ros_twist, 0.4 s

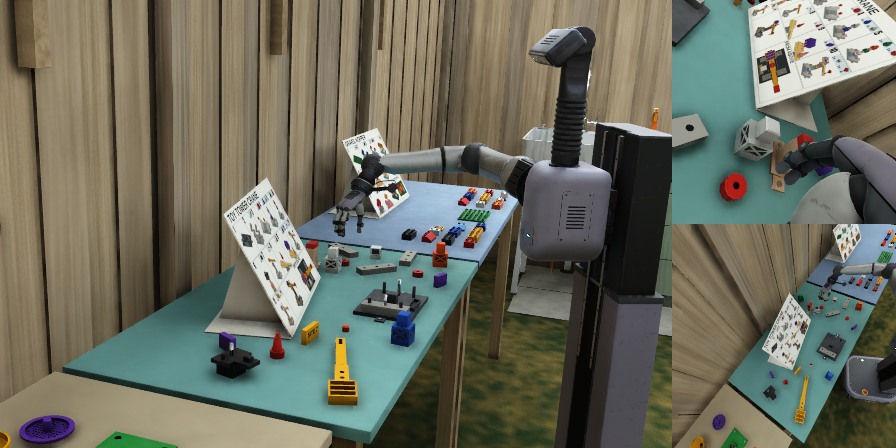R 486 -414 92, -2 4 -100, 81 59 1, 53, tips 13 7 105, 19 72 105, 5 73 105, -9 34 55. Base. Camera 743 1694 651, -10 -96 -25, -100 9 4

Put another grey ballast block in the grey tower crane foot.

twist: {linear: {x: 0.013, y: -0.154, z: -0.095}, angular: {x: -0.06, y: -0.04, z: -0.19}}
gripper: {position: 0.053}
thumb: {thumb_x: 0.000, thumb_y: 0.000, thumb_z: 0.000}
index: {index_x: 0.000, index_y: 0.000, index_z: 0.000}
middle: {middle_x: 0.000, middle_y: 0.000, middle_z: 0.000}
ring: {ring_x: 0.000, ring_y: 0.000, ring_z: 0.000}
cmd_vel: {linear: {x: 0.000, y: 0.000}, angular: {z: 0.000}}
